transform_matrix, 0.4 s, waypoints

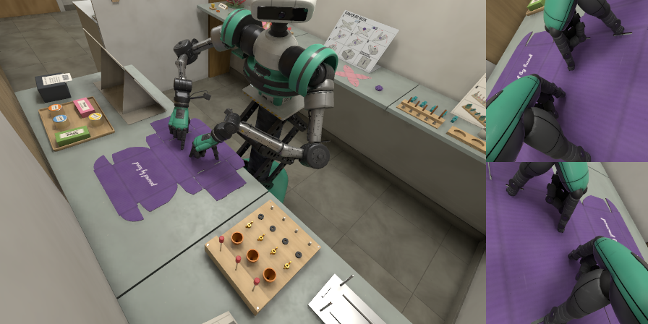R 452 -72 835, 1 0 -100, 68 73 1, 64, tips 15 -7 124, 15 99 126, 6 43 75, -10 40 66, -21 39 60. L 446 60 835, 0 0 -100, -73 69 0, 64, tips 16 8 124, 15 -100 126, 6 -44 75, -10 -40 66, -21 -40 59. Base. Camera 851 644 1574, -51 -46 -73, -74 66 11
right matrix: -0.729 0.685 0.012 0.452 0.685 0.729 -0.001 -0.072 -0.010 0.007 -1.000 0.835; gripper: 0.064; thumb: 0.015 -0.007 0.124; index: 0.015 0.099 0.126; middle: 0.006 0.043 0.075; ring: -0.010 0.040 0.066; little: -0.021 0.039 0.060
left matrix: -0.686 -0.727 0.005 0.446 -0.727 0.686 -0.001 0.060 -0.002 -0.004 -1.000 0.835; gripper: 0.064; thumb: 0.016 0.008 0.124; index: 0.015 -0.100 0.126; middle: 0.006 -0.044 0.075; ring: -0.010 -0.040 0.066; little: -0.021 -0.040 0.059
base: 0.000 0.000 0.000

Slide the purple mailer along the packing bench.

right matrix: -0.752 0.659 0.012 0.453 0.659 0.752 -0.001 -0.083 -0.010 0.007 -1.000 0.833; thumb: 0.013 -0.008 0.124; index: 0.015 0.103 0.124; ring: -0.010 0.040 0.067
left matrix: -0.660 -0.751 0.005 0.441 -0.751 0.660 -0.001 0.050 -0.002 -0.004 -1.000 0.834; gripper: 0.062; thumb: 0.018 0.006 0.125; index: 0.015 -0.101 0.125; middle: 0.006 -0.043 0.075; ring: -0.010 -0.040 0.067; little: -0.021 -0.039 0.060
